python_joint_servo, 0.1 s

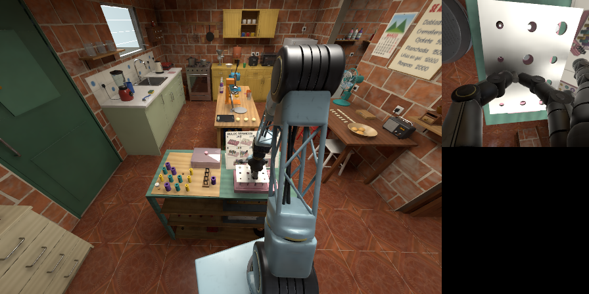R joints 18 26 -3 128 5 18 -8, 565 -187 1004, 13 -4 -99, 95 -29 14, 6, tips 0 -16 175, 30 98 175, 0 13 177, -30 98 175. Torso joints 605. Base. Head -15 41. Camera 21 180 1765, 73 -20 -65, -27 -96 0
arm.servo_j([0.307, 0.460, -0.057, 2.230, 0.091, 0.316, -0.141])
arm.gripper.move(0.006)
arm.move_thumb(0.000, -0.016, 0.175)
arm.move_index(0.030, 0.098, 0.175)
arm.move_middle(0.000, 0.013, 0.177)
arm.move_ring(-0.030, 0.098, 0.175)
torso.move(0.605)
base.move(0.000, 0.000, 0.000)
head.move(-0.269, 0.708)

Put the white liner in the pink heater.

arm.servo_j([0.307, 0.467, -0.059, 2.233, 0.090, 0.305, -0.141])
arm.gripper.move(0.000)
arm.move_thumb(0.000, -0.003, 0.170)
arm.move_middle(0.000, -0.007, 0.168)
